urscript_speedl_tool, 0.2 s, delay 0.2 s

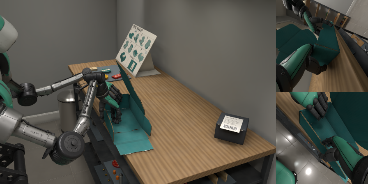R -145 638 1079, -24 95 -19, 75 31 58, 46, tips 15 41 124, 21 103 125, 5 103 125, -13 102 121, -28 102 104. L -109 643 1250, 64 76 -11, -33 40 85, 32, tips 14 -25 124, 21 -73 125, 4 -72 126, -13 -74 122, -28 -76 109. Base. Camera 1452, 0 42 91, 100 -1 0

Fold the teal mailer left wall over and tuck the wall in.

speedl(in_tool([0.000, 0.000, 0.000, 0.00, 0.00, 0.00]), a=5) # right
rq_move(131) # right
set_thumb([0.000, 0.000, 0.000]) # right
set_index([0.000, 0.000, 0.000]) # right
set_middle([0.000, 0.000, 0.000]) # right
set_ring([0.000, 0.000, 0.000]) # right
set_little([0.000, 0.000, 0.000]) # right
speedl(in_tool([0.007, 0.019, 0.018, -0.07, -0.08, 0.25]), a=5) # left
rq_move(184) # left
set_thumb([0.000, 0.000, 0.000]) # left
set_index([-0.005, -0.011, 0.001]) # left
set_middle([0.000, -0.009, 0.002]) # left
set_ring([0.000, 0.000, 0.000]) # left
set_little([0.000, -0.008, 0.000]) # left
set_base([0.000, -0.001, 0.00])
